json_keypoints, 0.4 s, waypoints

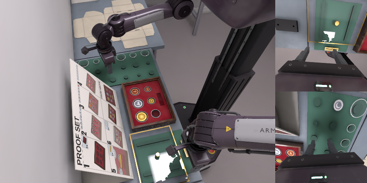R 450 -232 69, 0 1 -100, 8 -100 -1, 42. L 314 308 99, 0 0 -100, -15 -99 0, 81. Base. Camera 562 462 822, -21 -55 -81, -93 37 -1
{"right": {"points": [450.1, -232.9, 189.3, 448.0, -201.5, 69.5, 452.6, -262.9, 69.2]}, "left": {"points": [313.8, 308.5, 218.7, 306.4, 258.0, 99.0, 321.4, 357.8, 98.5]}, "base": [0.0, 0.0, 0.000]}

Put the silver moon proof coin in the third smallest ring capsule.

{"right": {"points": [563.2, -290.8, 178.6, 561.4, -260.5, 58.5, 565.6, -321.9, 58.7]}, "left": {"points": [314.0, 308.1, 218.7, 306.7, 257.6, 98.9, 321.7, 357.5, 98.5]}, "base": [0.0, 0.1, 0.000]}
